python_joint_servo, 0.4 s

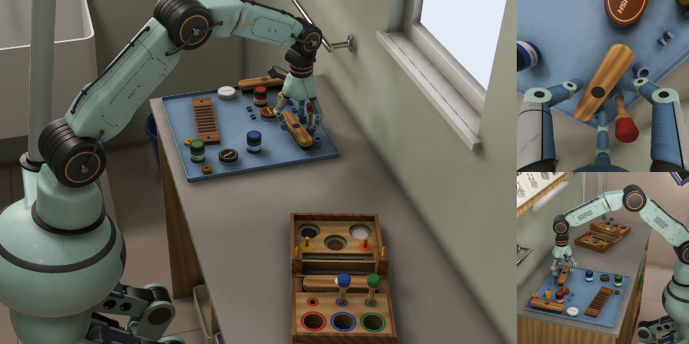R joints -15 33 75 -3 62 12, 548 153 53, 0 0 -100, 100 9 0, 66, tips 0 -41 147, 35 21 146, -35 20 147. Torso joints 164. Base. Camera -55 -1416 1189, 24 75 -61, 95 -30 0
arm.servo_j([-0.270, 0.567, 1.313, -0.060, 1.074, 0.206])
arm.gripper.move(0.066)
arm.move_thumb(0.000, -0.041, 0.147)
arm.move_index(0.035, 0.021, 0.146)
arm.move_middle(-0.035, 0.020, 0.147)
torso.move(0.164)
base.move(0.000, 0.000, 0.000)

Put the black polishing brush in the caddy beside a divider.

arm.servo_j([-0.267, 0.578, 1.328, -0.051, 1.044, 0.199])
arm.move_index(0.036, 0.020, 0.146)
arm.move_middle(-0.036, 0.021, 0.147)
